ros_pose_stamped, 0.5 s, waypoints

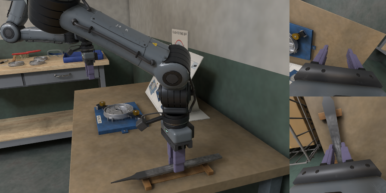R 462 -493 38, 2 1 -100, -12 99 1, 24. L 213 188 141, 0 0 -100, -22 98 0, 60. Base. Camera 300 -1014 431, 15 93 -34, 98 -17 -5
right_pose: {position: {x: 0.4618, y: -0.4928, z: 0.0381}, orientation: {x: -0.058, y: 0.998, z: 0.005, w: 0.009}}
right_gripper: {position: 0.0244}
left_pose: {position: {x: 0.2132, y: 0.1877, z: 0.1409}, orientation: {x: -0.111, y: 0.994, z: -0.002, w: 0.001}}
left_gripper: {position: 0.0603}
base: {forward: 0.0000, left: 0.0000, turn_left: 0.000}

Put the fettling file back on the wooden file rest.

right_pose: {position: {x: 0.4636, y: -0.4948, z: 0.0244}, orientation: {x: -0.060, y: 0.998, z: 0.005, w: 0.008}}
right_gripper: {position: 0.0012}
left_pose: {position: {x: 0.2134, y: 0.1873, z: 0.1412}, orientation: {x: -0.111, y: 0.994, z: -0.002, w: 0.001}}
